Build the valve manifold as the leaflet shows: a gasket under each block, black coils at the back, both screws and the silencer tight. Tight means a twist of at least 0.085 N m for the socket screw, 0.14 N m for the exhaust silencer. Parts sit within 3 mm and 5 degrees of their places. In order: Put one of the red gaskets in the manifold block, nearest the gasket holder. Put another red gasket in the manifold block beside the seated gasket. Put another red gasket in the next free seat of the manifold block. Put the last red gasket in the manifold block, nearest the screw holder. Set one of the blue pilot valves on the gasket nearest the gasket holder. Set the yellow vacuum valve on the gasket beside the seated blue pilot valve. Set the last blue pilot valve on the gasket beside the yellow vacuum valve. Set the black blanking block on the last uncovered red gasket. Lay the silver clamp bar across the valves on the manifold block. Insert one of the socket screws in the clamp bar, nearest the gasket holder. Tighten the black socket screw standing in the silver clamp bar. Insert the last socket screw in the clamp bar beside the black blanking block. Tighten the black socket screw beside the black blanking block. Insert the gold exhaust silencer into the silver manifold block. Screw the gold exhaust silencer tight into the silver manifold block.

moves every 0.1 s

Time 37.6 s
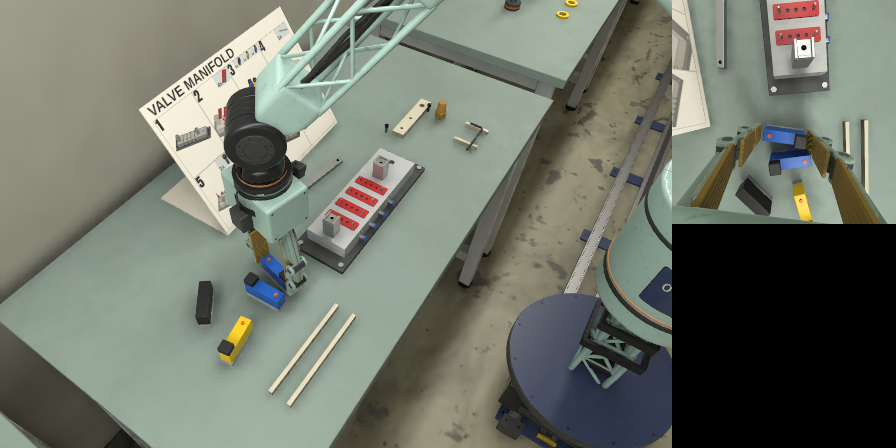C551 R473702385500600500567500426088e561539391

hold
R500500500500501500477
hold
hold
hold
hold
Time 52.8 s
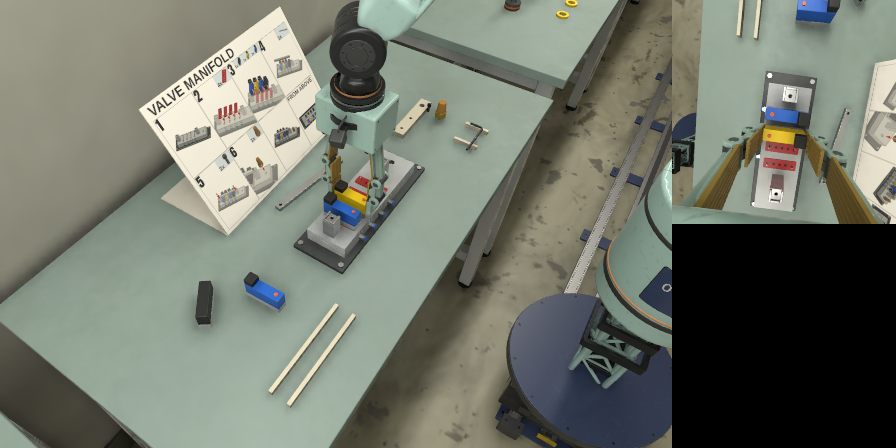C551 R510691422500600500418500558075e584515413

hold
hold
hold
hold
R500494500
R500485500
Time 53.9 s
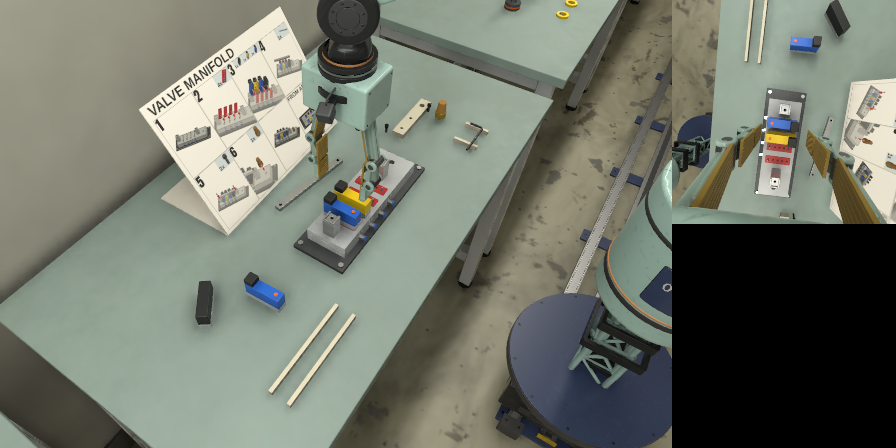C551 R502672414499600500418499557088e590509407

R458505452500498499500
R458512450
R457515450499498501500
R458515450
R458515451499498502500
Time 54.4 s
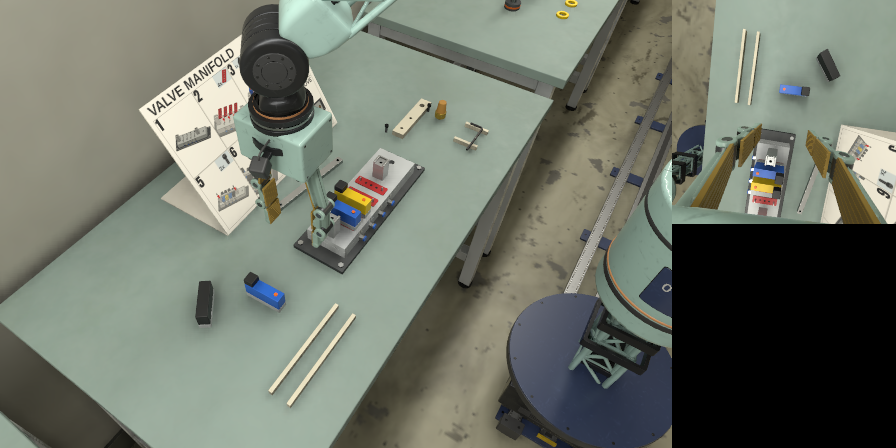C551 R480676389502600501417501555088e575523394

R462520456
R470527465499499502500
R482529479
R492525489
R498515497
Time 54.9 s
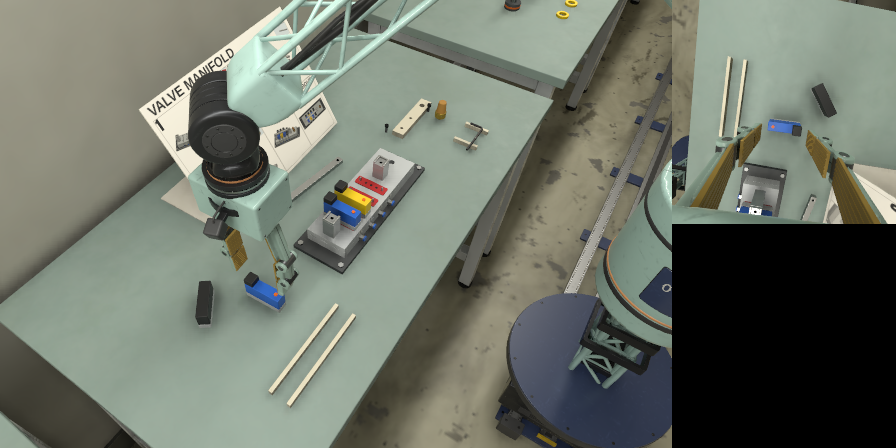C551 R467687375502600501416501554088e563537385

R499507500
hold
hold
hold
R500509500
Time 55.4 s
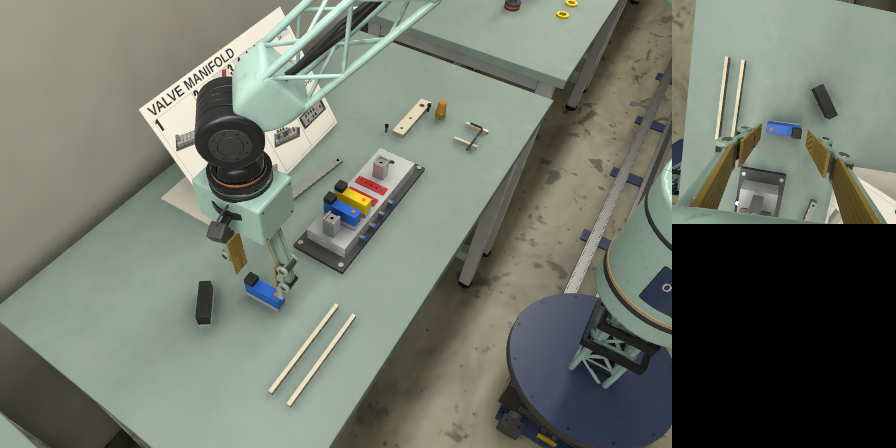C551 R467690374500600500416500554088e563537385

R500517500
R500524500
R501523500
R500519500
R500515500
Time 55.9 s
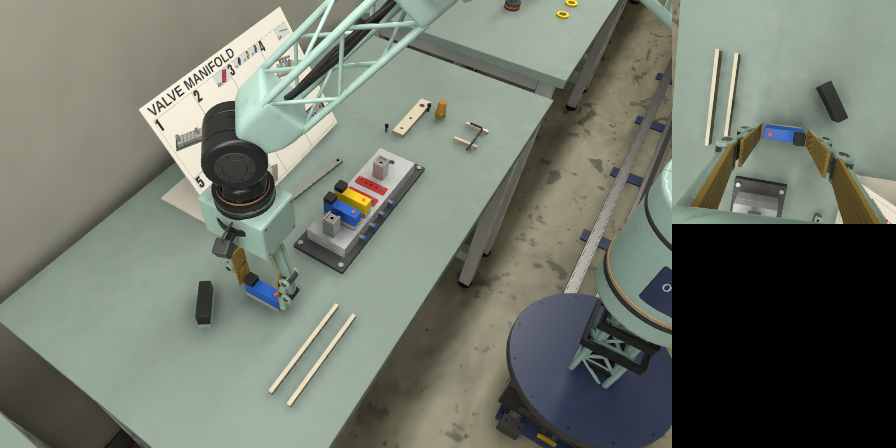C551 R467700374500600500416500554088e559542385

R500507500
R500502500
hold
hold
R500500500500499500477
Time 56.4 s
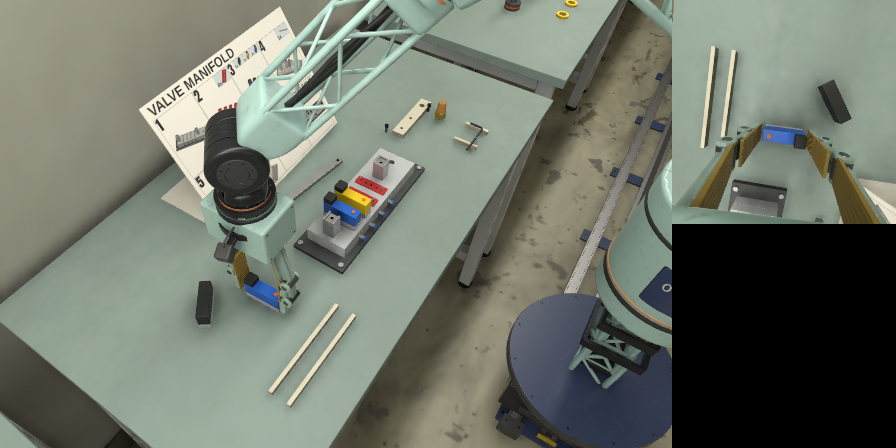C551 R467702374500600500416500554088e558543385

hold
R500500500500500500500
hold
hold
hold
R500498500
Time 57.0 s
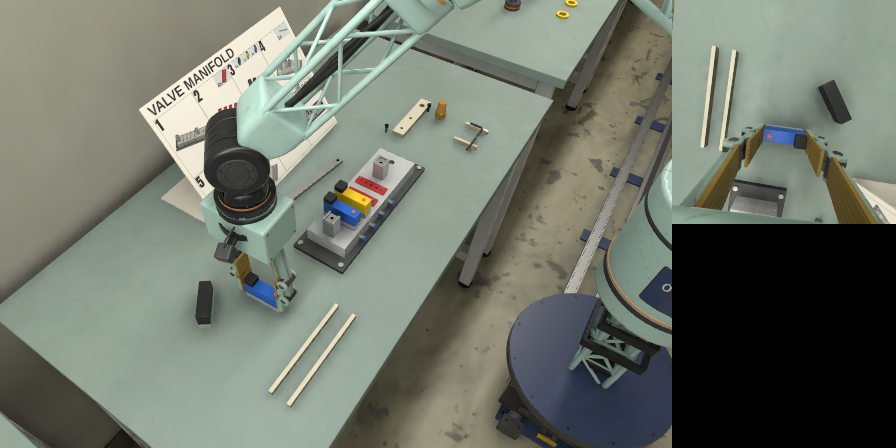C551 R467702374500600500415500553075e558543385

R500491500
R501481501
R504467506
R510457512
R520456524
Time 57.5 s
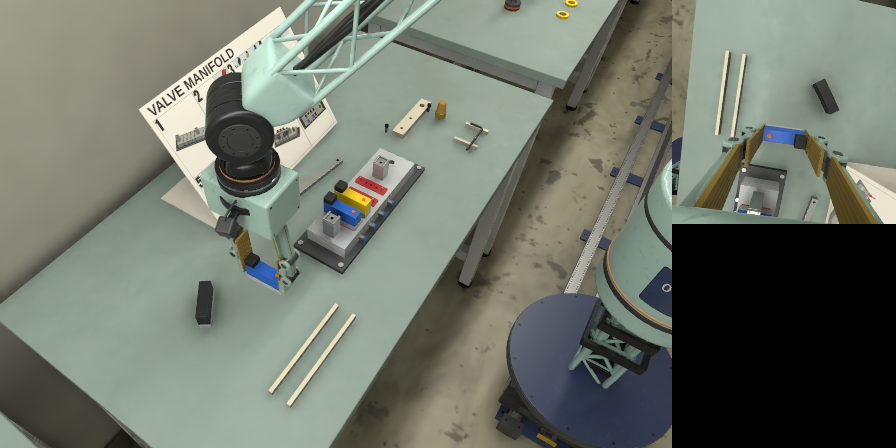C551 R470688378499600500416499553075e564535386

R529464534500501499500
R534475541
R536481544500502498500
R537484545
R538484546501501497500
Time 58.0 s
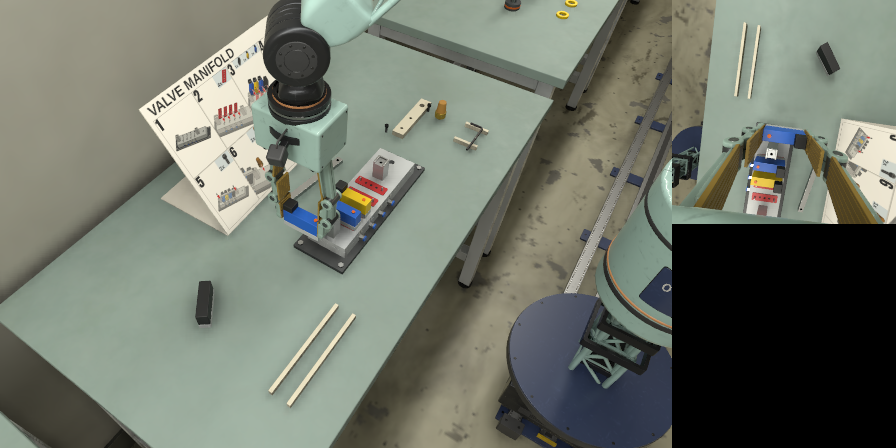C551 R488676399498600499417499555075e580518398

R538484546501501497500
R537484545
R538487546501501498500
R538493545502502498500
R534509542
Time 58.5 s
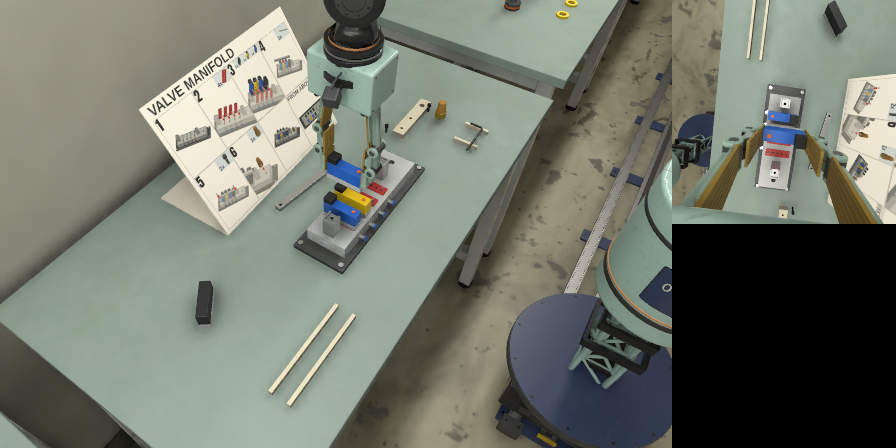C551 R508670421498600499418499557075e595506410

R529526535
R518539523
R509541511
R503532503
R501522501
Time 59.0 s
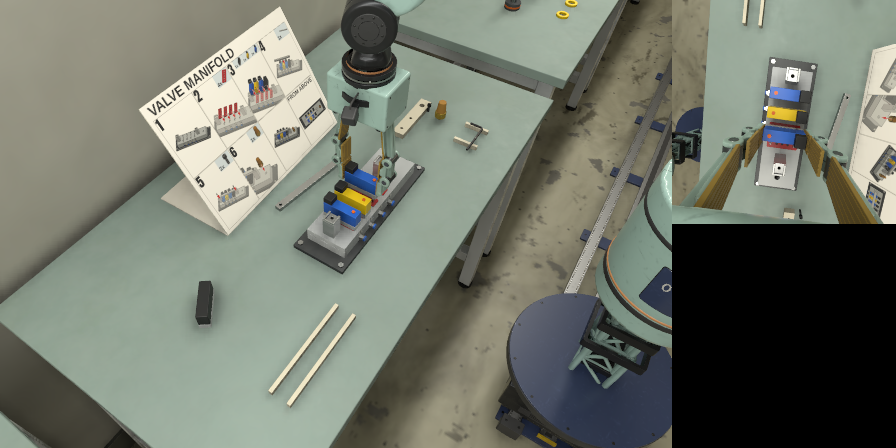C551 R515687429501600500418500557075e589511417

R500509500
hold
hold
hold
hold
hold
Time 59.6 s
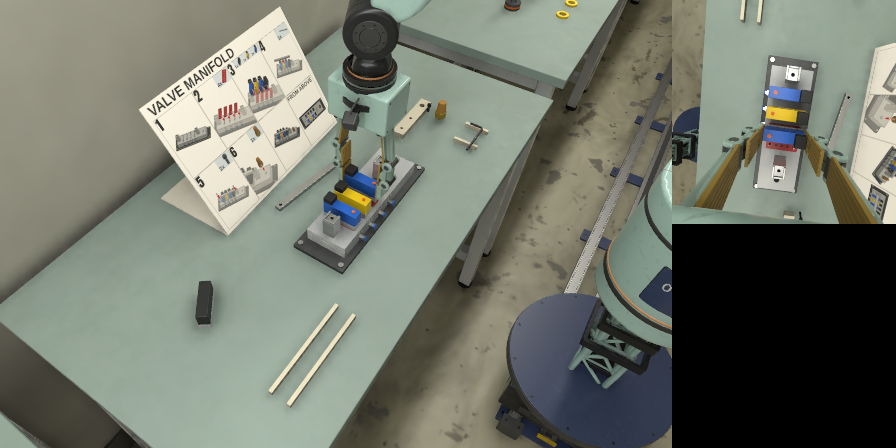C551 R515688429500600500418500557075e588512417

R500501500
R500503500
R500504500
R500505500
R500505500
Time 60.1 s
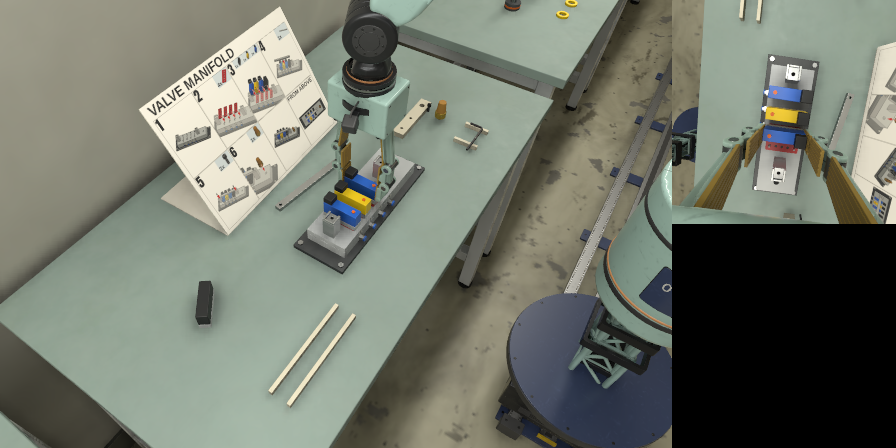C551 R515690429500600500418500557075e587513417

R500506500
R500505500
hold
hold
R501501500500500500510
hold
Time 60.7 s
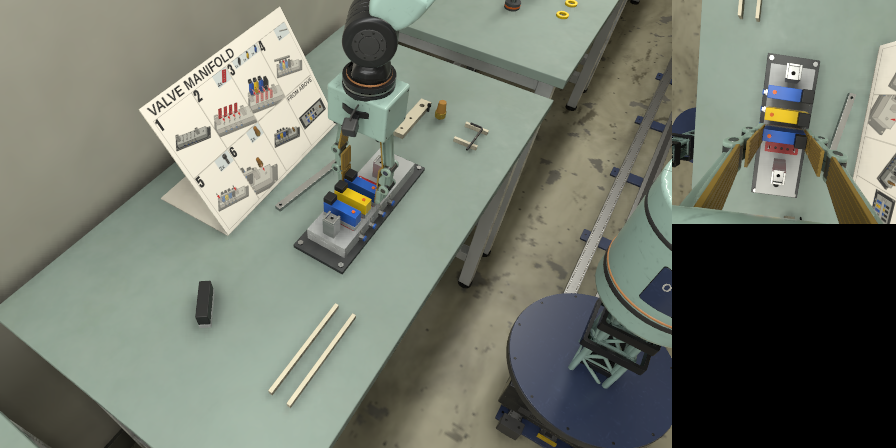C551 R515692429500600500418500557075e586514417

hold
hold
R500497499
R499489500
R497478498
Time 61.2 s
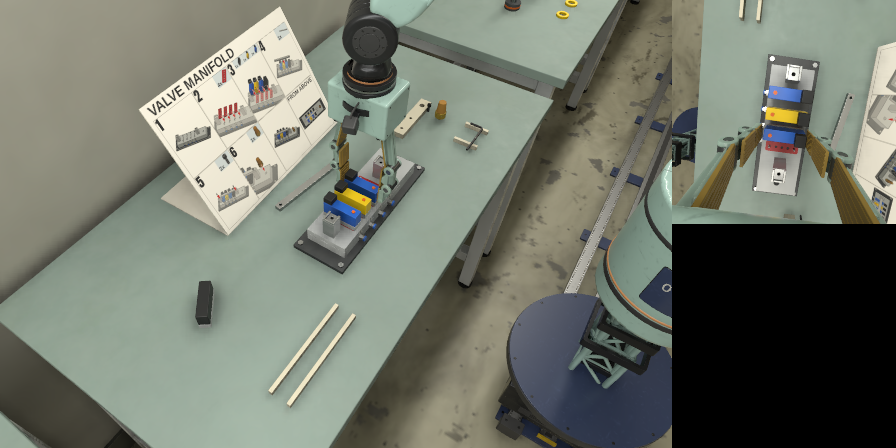C551 R515689429500600500418500557085e587513417

R491465492
R483462486500496500503
R478472482500485500500
R475488480500473499500
R468500474500465499500
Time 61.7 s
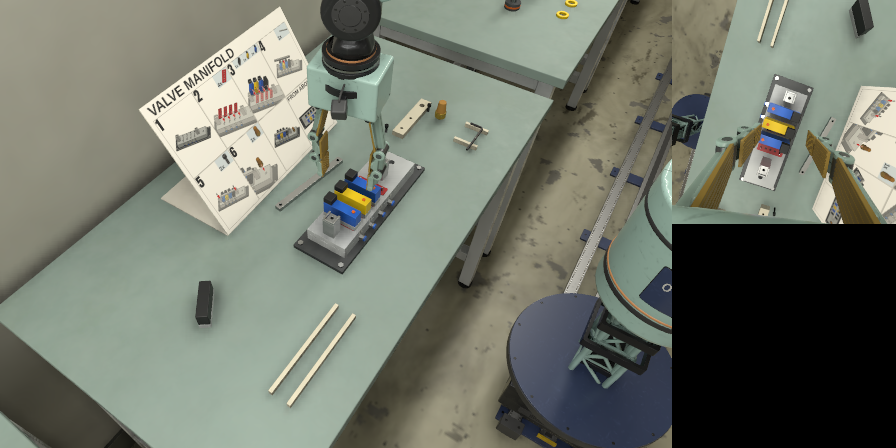C551 R507676423500600501408500540088e591509412

R462505468499462500500
R458507464499461500500
R456507463500461501500
R455508463499462501500
R456507463499462501500
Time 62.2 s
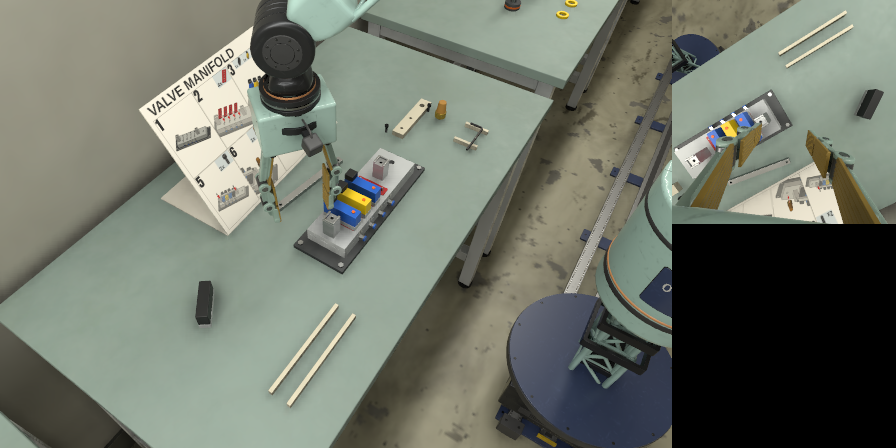C551 R483679404502600501406502465088e576521402

R455508464499462502500
R455508462499462502500
R456508463499462502500
R456508463499462502500
R456507463498462502500
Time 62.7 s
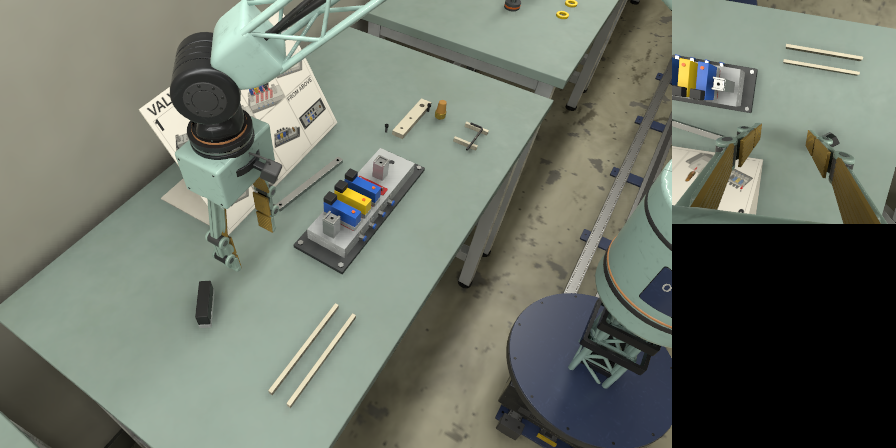C551 R459682385502600501451502413088e562538392

R456508464498462502500
R459508467498462502500
R465510471499466503500
R474517479499478503500
R482524485499489502500
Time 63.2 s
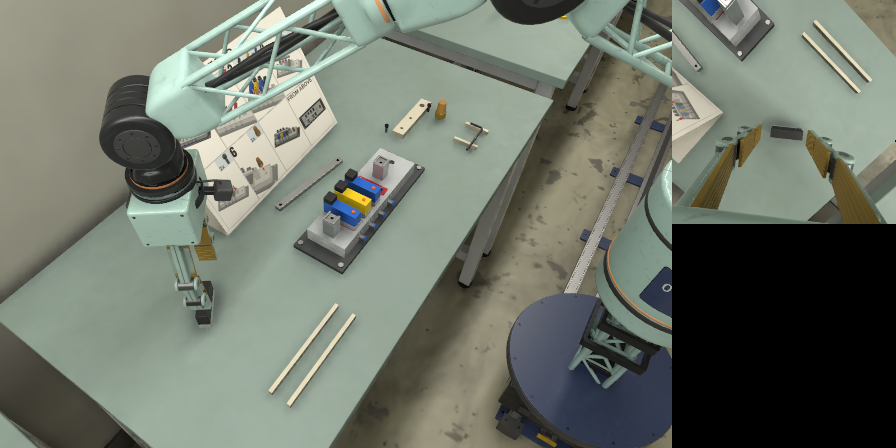C551 R442688371502600501504501400088e549557383

R489524492499496502500
R496518497
hold
R500503501
hold
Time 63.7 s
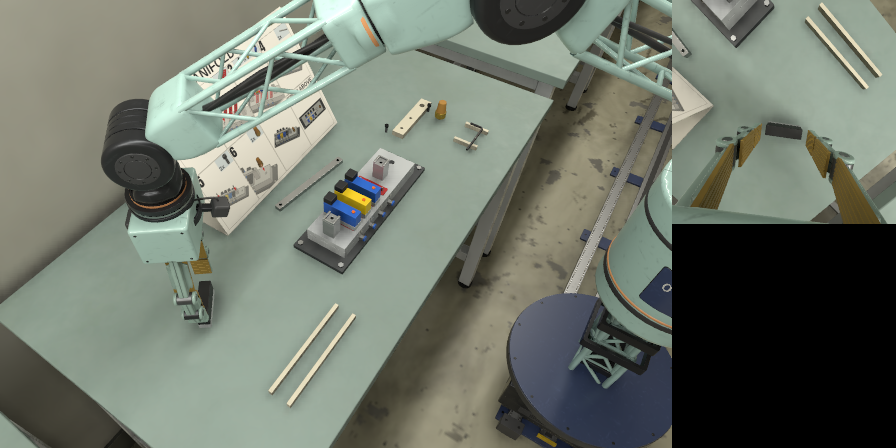C551 R440694369500600500506500400088e547562382

R500500501
hold
hold
hold
R500509500
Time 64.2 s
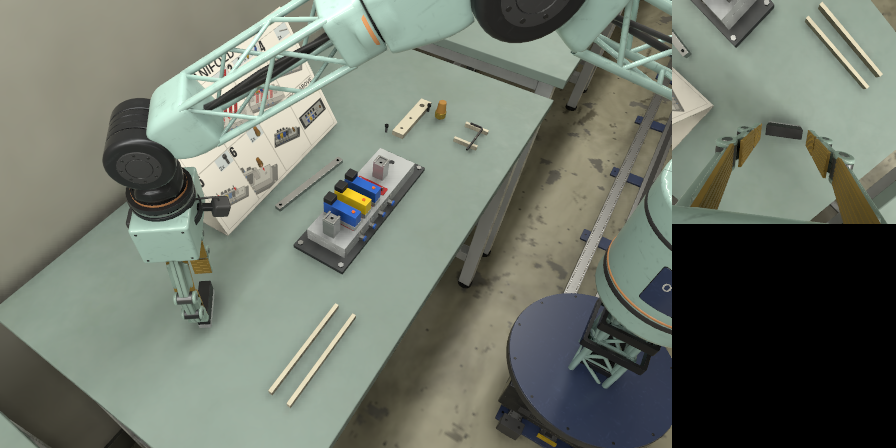C551 R440694370500600500506500400088e547561382

R501518500
R501522500500501500500
R500517500
R500508500
hold
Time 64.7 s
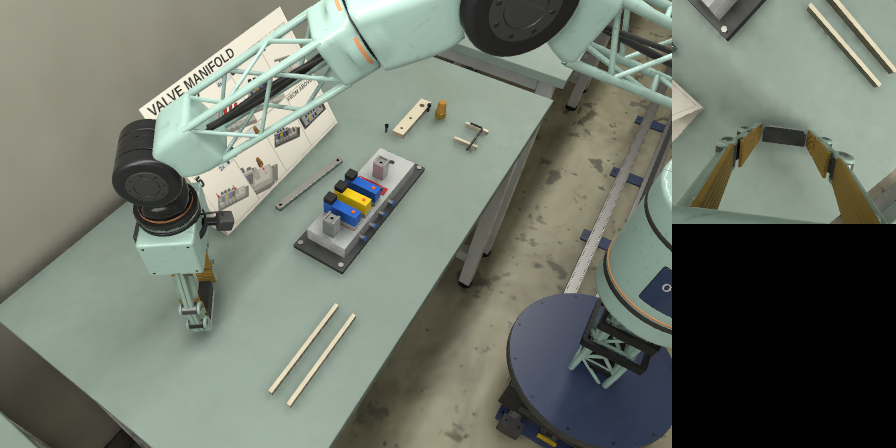C551 R440702370500600500505500400088e545565382

hold
hold
R499500500500500500477
hold
hold
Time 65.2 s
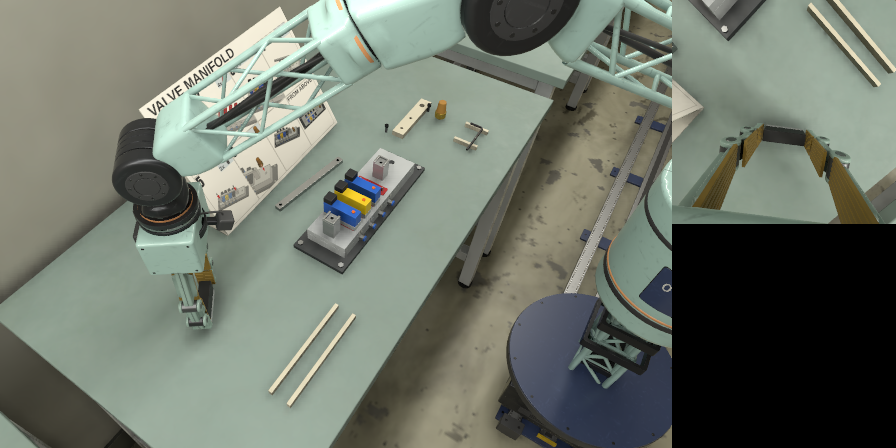C551 R440702370500600500505500400081e545565382

hold
hold
hold
R500499500
R501492501
R503483503500499500500
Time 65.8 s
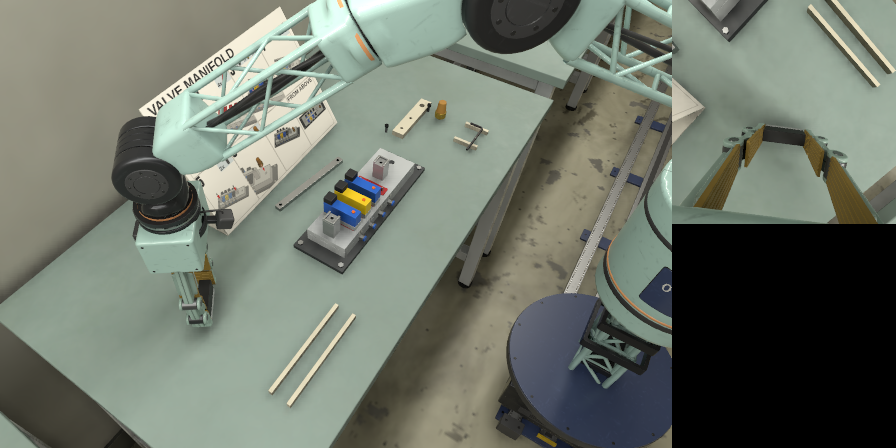C551 R440700370500600500505500400075e545564382

R513473512500495500500
R525470522500492500500
R536473531500489500500
R542478536500487499500
R544484539500485497500
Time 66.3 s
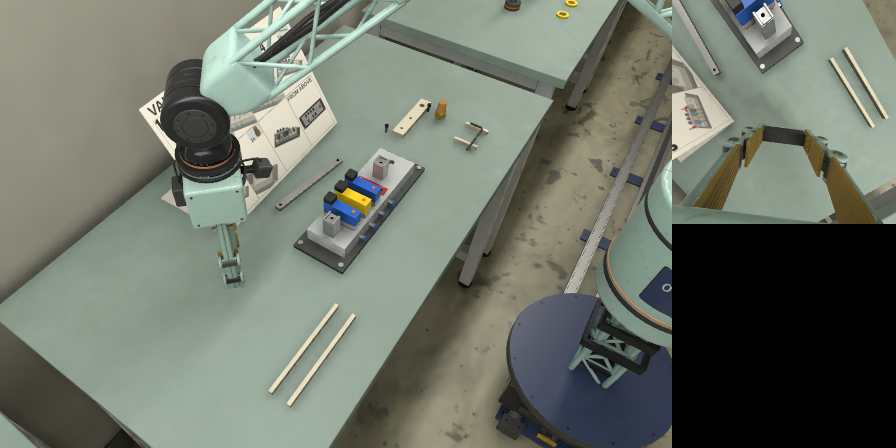C551 R456688383497600500523500403075e557543389

R545483539501485497500
R544483539501486497500
R545483539501486497500
R544484539501486497500
R544484539501486497500
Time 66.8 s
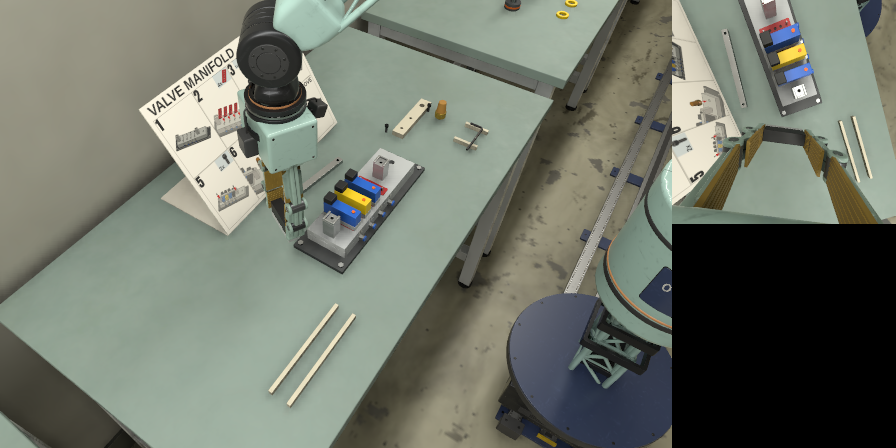C551 R479679403498600499547500412075e573524401

R545483539501485497500
R545484539501485497500
R544484539501486497500
R543484539502486498500
R544486539501483498500
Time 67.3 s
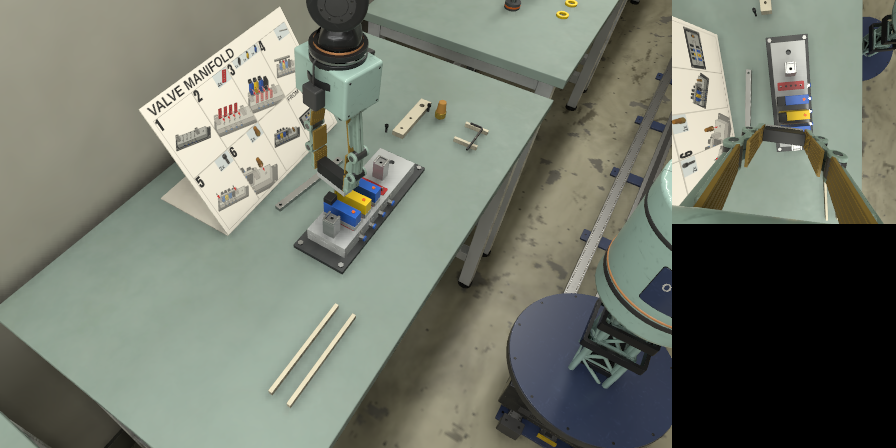C551 R503671422498600499569501428075e591509411

R544491539501481498500
R540508537501485497500
R534525531501491497500
R522538520502496498500
R511540510
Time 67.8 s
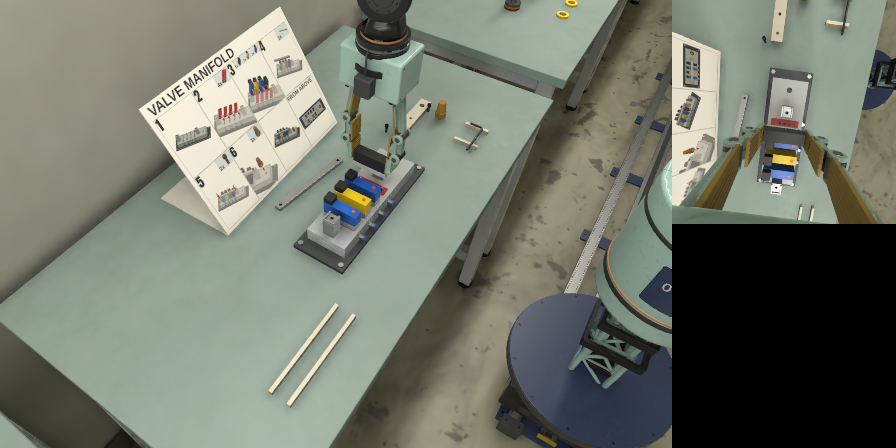C551 R520680437499600499582500442075e597505420

R504533503
R500522501501500499500
R500509500
hold
hold
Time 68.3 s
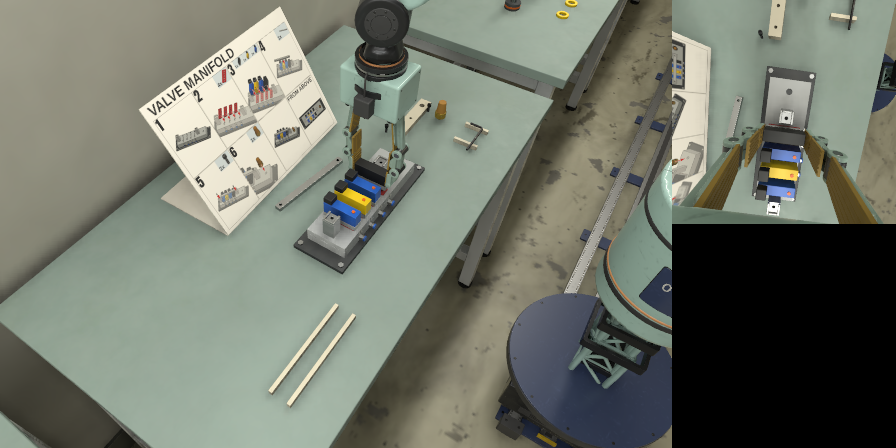C551 R521688437500600500582500442075e591510421

R500500500
hold
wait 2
R500500499
R499502499
R499504499
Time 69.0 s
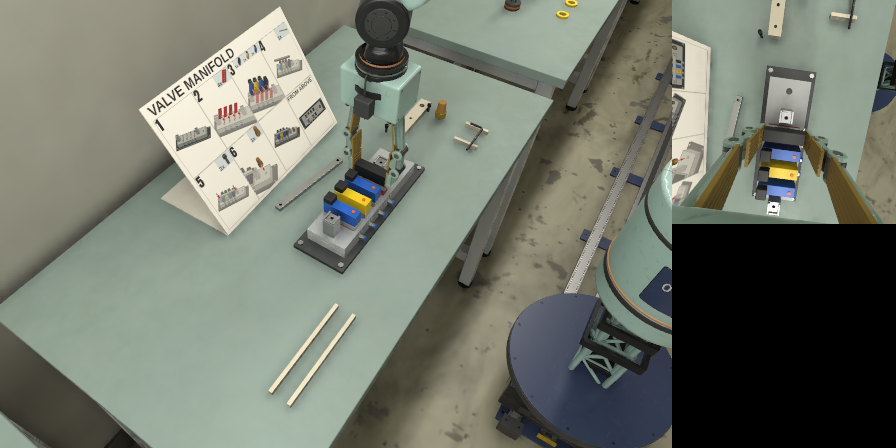C551 R521688437500600500582500442075e591510421

R500505500
R500505500
R500506500
R500506500
hold
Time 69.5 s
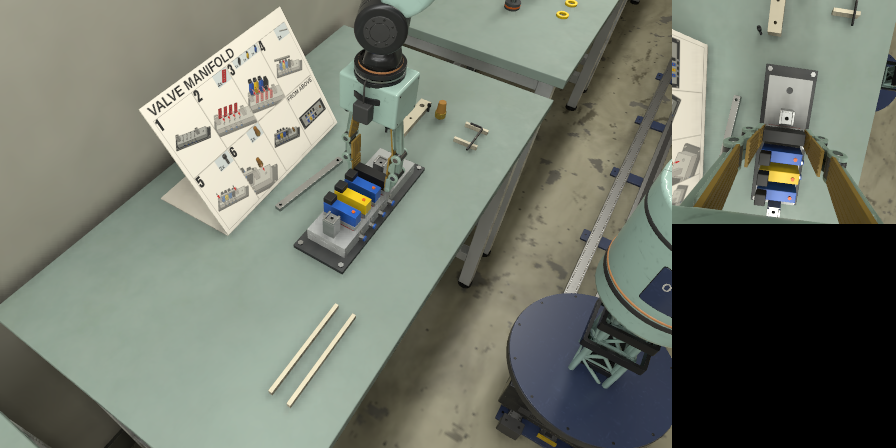C551 R520691437500600500582500442075e589512422

R500500500
hold
hold
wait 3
R500500500500500500510
hold
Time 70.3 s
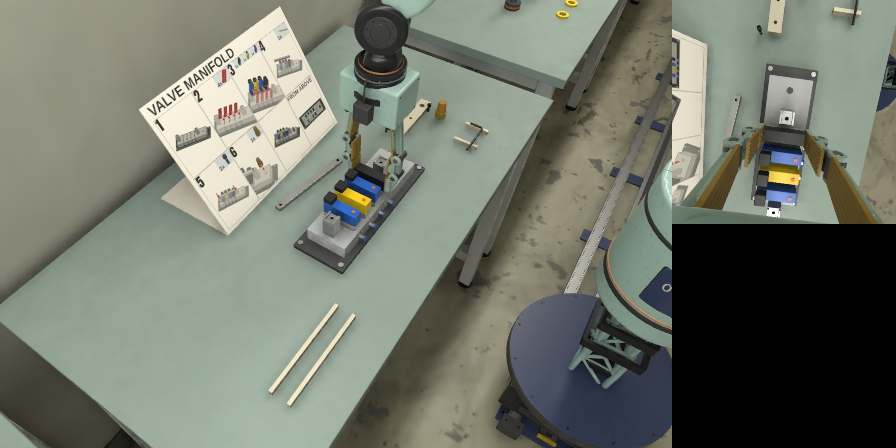C551 R520691437500600500582500442075e589512422

hold
hold
hold
R500494500
R500486500
R498472502
